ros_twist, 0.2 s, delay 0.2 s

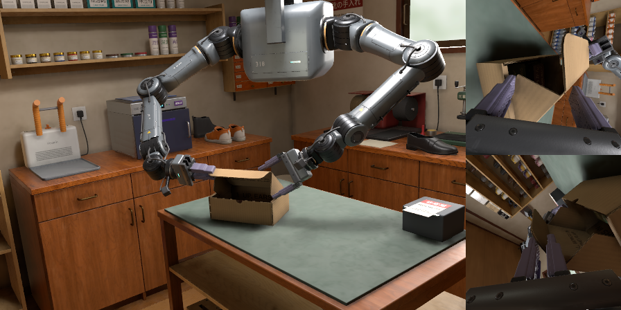R 474 -98 998, -3 100 -4, -47 -5 -88, 15. L 428 78 966, 16 -85 -51, -24 -53 81, 85. Base. Camera 1651 575 1359, -87 -44 -22, -44 90 -7

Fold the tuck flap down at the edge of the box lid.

right_twist: {linear: {x: -0.031, y: 0.002, z: -0.046}, angular: {x: -0.01, y: 1.51, z: 0.00}}
right_gripper: {position: 0.013}
left_twist: {linear: {x: 0.000, y: 0.000, z: 0.000}, angular: {x: 0.00, y: 0.00, z: 0.00}}
left_gripper: {position: 0.086}
cmd_vel: {linear: {x: 0.000, y: 0.000}, angular: {z: 0.00}}
